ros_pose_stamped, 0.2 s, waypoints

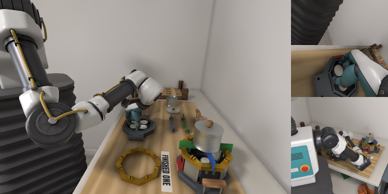R 334 -277 34, 3 1 -100, -4 100 1, 28, tips 15 17 125, 15 76 126, 7 43 73, -10 40 63, -22 40 57. Base. Camera 27 -773 391, 57 75 -35, 80 -60 1
pose: {position: {x: 0.3343, y: -0.2771, z: 0.0343}, orientation: {x: -0.022, y: 1.000, z: 0.004, w: 0.015}}
gripper: {position: 0.0280}
thumb: {thumb_x: 0.0151, thumb_y: 0.0169, thumb_z: 0.1245}
index: {index_x: 0.0152, index_y: 0.0765, index_z: 0.1256}
middle: {middle_x: 0.0065, middle_y: 0.0433, middle_z: 0.0735}
ring: {ring_x: -0.0098, ring_y: 0.0401, ring_z: 0.0632}
little: {little_x: -0.0218, little_y: 0.0398, little_z: 0.0574}
base: {forward: 0.0000, left: 0.0000, turn_left: 0.000}

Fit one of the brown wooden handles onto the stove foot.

pose: {position: {x: 0.3343, y: -0.2772, z: 0.0380}, orientation: {x: -0.022, y: 1.000, z: 0.004, w: 0.015}}
gripper: {position: 0.0283}
thumb: {thumb_x: 0.0154, thumb_y: 0.0177, thumb_z: 0.1245}
middle: {middle_x: 0.0065, middle_y: 0.0433, middle_z: 0.0742}
ring: {ring_x: -0.0098, ring_y: 0.0401, ring_z: 0.0645}
little: {little_x: -0.0218, little_y: 0.0398, little_z: 0.0588}
base: {forward: 0.0001, left: 0.0001, turn_left: 0.000}
